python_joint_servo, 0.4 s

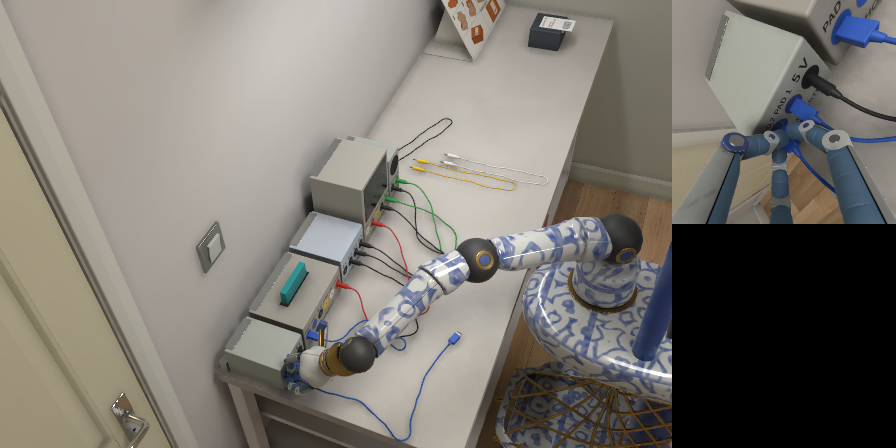R joints -35 78 48 41 85 -63 83, 650 488 876, 70 -2 -72, -72 0 -70, 4, tips 0 -3 141, 12 4 145, -15 2 147. Torso joints 512. Base. Camera 68 1230 2287, 35 -61 -71, -90 -43 -8
arm.servo_j([-0.614, 1.358, 0.833, 0.709, 1.492, -1.093, 1.454])
arm.gripper.move(0.004)
arm.move_thumb(0.000, -0.003, 0.141)
arm.move_index(0.012, 0.004, 0.145)
arm.move_middle(-0.015, 0.002, 0.147)
torso.move(0.512)
base.move(0.000, 0.000, 0.000)

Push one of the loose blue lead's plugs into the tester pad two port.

arm.servo_j([-0.607, 1.349, 0.827, 0.734, 1.480, -1.087, 1.477])
arm.gripper.move(0.008)
arm.move_thumb(0.000, -0.005, 0.141)
arm.move_index(0.013, 0.005, 0.145)
arm.move_middle(-0.017, 0.003, 0.147)
